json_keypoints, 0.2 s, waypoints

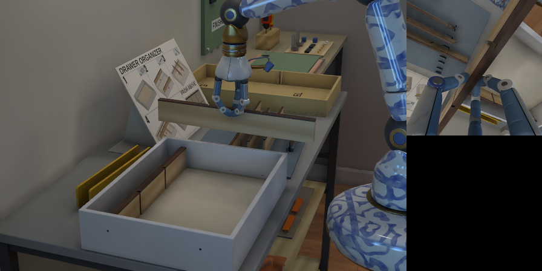R 468 -146 177, 1 -1 -100, 24 97 0, 8, tips 0 -18 145, 6 7 142, -6 7 143. Camera 368 1355 696, 11 -93 -36, -99 -12 0
{"arm": {"points": [467.0, -145.4, 296.7, 464.6, -159.8, 176.7, 471.4, -132.3, 176.6], "thumb": [0.0, -18.5, 145.2], "index": [5.8, 6.9, 142.2], "middle": [-5.8, 6.8, 142.6]}}

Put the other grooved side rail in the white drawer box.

{"arm": {"points": [461.0, -103.7, 297.4, 461.7, -124.3, 177.3, 460.8, -81.5, 177.6], "thumb": [0.0, 16.1, 121.1], "index": [-6.4, -18.9, 125.1], "middle": [7.3, -20.1, 124.5]}}
